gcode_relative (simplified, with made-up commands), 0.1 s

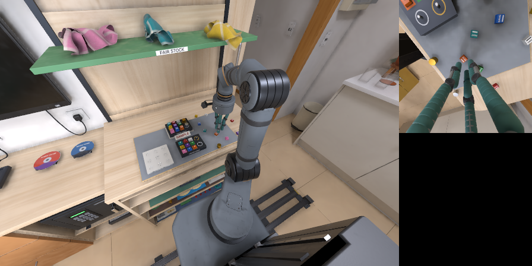R 437 -174 52, 0 1 -100, 95 33 1, 21. Base. Head -24 48. Camera 12 136 581, 61 -28 -74, -41 -91 0

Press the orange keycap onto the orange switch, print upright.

G4 P0
